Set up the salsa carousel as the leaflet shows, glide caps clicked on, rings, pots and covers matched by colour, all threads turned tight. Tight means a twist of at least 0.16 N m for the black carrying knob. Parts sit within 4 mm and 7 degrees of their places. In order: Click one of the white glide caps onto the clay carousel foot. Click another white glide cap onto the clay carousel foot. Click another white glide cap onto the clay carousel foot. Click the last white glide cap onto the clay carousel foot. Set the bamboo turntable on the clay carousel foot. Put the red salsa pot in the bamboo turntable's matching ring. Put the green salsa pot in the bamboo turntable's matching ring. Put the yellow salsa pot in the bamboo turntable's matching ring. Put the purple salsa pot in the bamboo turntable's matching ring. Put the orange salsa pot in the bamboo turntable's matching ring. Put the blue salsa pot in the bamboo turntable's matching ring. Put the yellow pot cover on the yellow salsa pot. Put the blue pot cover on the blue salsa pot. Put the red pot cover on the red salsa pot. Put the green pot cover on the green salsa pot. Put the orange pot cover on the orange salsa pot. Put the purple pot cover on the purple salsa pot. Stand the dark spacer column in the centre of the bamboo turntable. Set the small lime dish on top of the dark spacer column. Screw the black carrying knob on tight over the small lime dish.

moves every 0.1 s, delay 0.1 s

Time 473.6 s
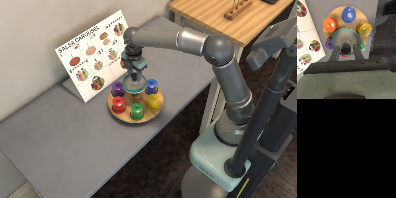C551 R483753480500600500587501450042e556666433

R500500500500446499500
R500500500500446500500
R500500500500446500500
R500500500500446500500
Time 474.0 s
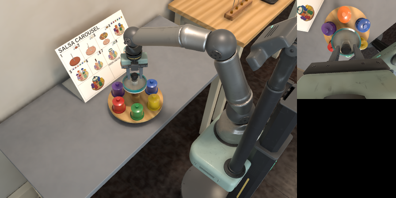C551 R483753480500600500595500531042e558665437

R499500500500446500500
R500500500500446500500e501500504
R500500500500446500500
R500500499500446500500
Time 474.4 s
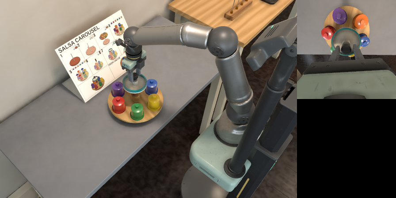C551 R483753480500600500541500591042e559665440

R500500500500446500500
R500500500500445500500
R500500500500446500500
R500500500500446500500
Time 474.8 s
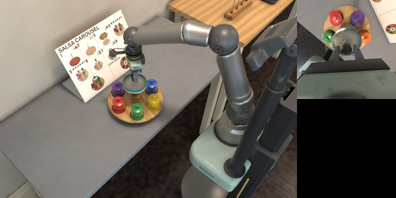C551 R483753480500600500460500592042e560665443

R500500500500446500500
R500500500500446500500
R500500500500446500500
R500500500500446500500e501500501
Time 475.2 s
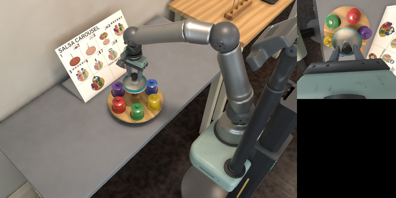C551 R483753480500600500405501532042e561664445

R500500500500446501500
R500500499500446501500
R500500501500446500500
R500500500500450500500
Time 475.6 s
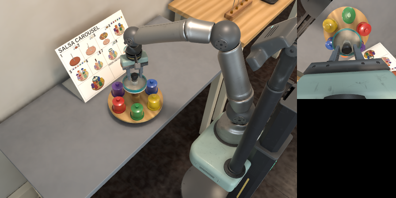C551 R483753480500600500418500443042e562664447

R500501500500465500500
R500500500500481500500
R500500500500488500500
R500500500500490500500
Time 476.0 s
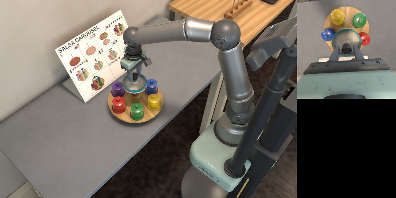C551 R483753480500600500437500422042e562664448

R500500500500490500500
R500500500500489500500
R500501500500489500500e502500506
R500501500500489500500e506500516
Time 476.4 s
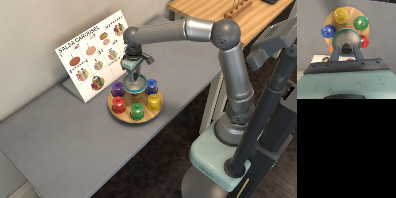C551 R483753480500600500451500413042e563664449

R500501500500489500500e509501524
R501500500500489500500e510503529
R500500500500488500500e511505533
R499499500500486500500e511507535
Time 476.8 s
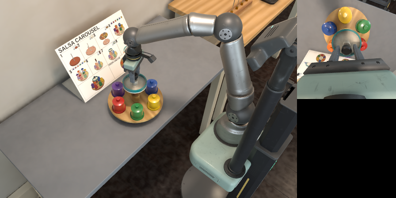C551 R483753480501600500467500405042e567666462

R499499500500486500500e510509536
R500500499499486500500e509512536
R500500499499490501500e506509526
hold
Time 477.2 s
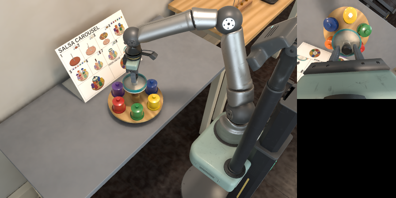C551 R483753480500600500486500401042e570670476

hold
R500500500500500500476
hold
R500500500
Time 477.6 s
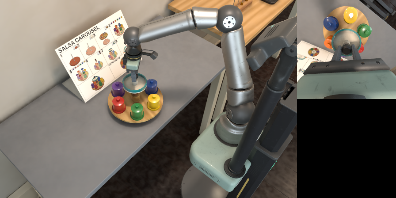C551 R483753480500600500487500401030e571670476

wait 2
R500500500500512500500e500503505
R500500500500528500500
R500500500500541500500
R500500500500549499500
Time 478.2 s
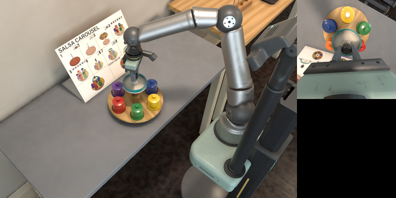C551 R483753480500600500459500409030e570669474

R500500500500553500500
R500500500500554500500
R500500500500554499500
R501500501500555500500
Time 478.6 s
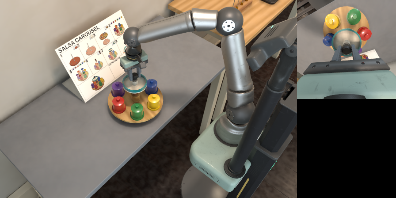C551 R483753480500600500406500467030e568667468

R501500501500554500500
R501500501500554499500
R501500501500555500500
R501500501500555500500
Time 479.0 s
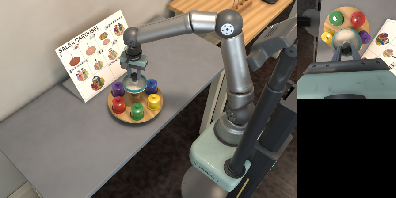C551 R483753480500600500418500557030e567666463

R502500500500554500500
R502500500500554500500
R502500500499554500500
R502500500500554500500
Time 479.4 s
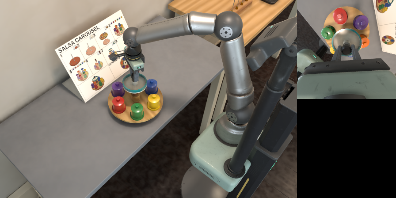C551 R483753480500600500477500597030e566665459

R502500500500554500500
R502500500499554500500
R502500499499554500500
R502500499500555500500
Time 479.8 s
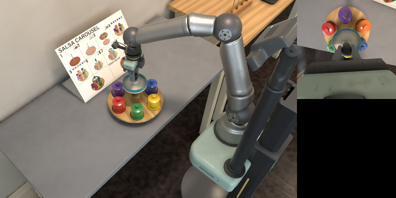C551 R483753480500600500556500583030e565665456

R502500499500554500500
R502500499499554500500
R501500499500554500500
R501500499500554500500
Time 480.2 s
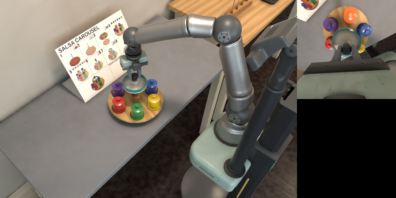C551 R483753480500600500599500514030e564664453

R501500499500554500500
R501500499500554500500
R501500499500554500500
R500500499500554500500
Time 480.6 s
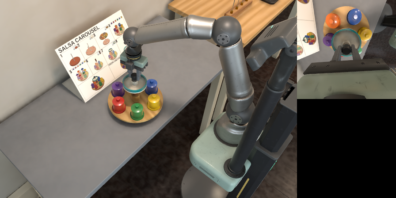C551 R483753480500600500577500436030e563664451

R500500499500555500500
R500500499500554500500
R500500499500541500500
R500500500500523500500
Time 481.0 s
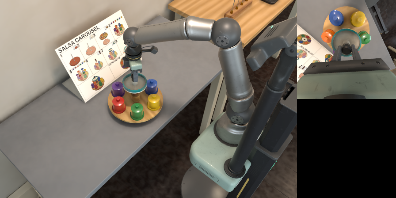C551 R483753480500600500507500400030e563664449

R500500500500514500500
R500500500500512500500
R500500500500511500500
R500500500500511500500
